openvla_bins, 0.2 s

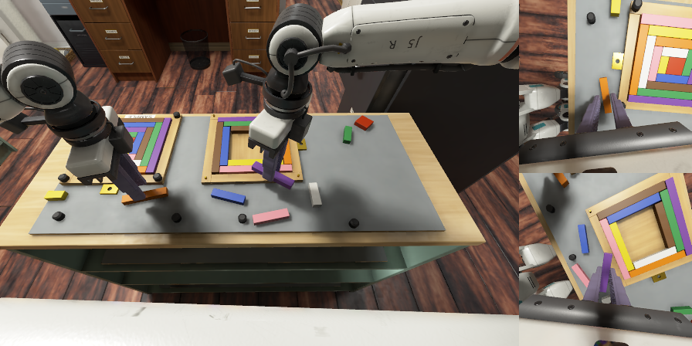R 26 -6 472, -7 58 81, 51 -68 53, 18. L -261 32 478, 0 57 82, -24 -79 56, 26. Base. Head 2 55. Camera 461, 0 -58 -82

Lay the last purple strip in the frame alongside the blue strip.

117 115 137 126 139 157 0 128 128 128 128 128 128 52 128 128 128 128 128
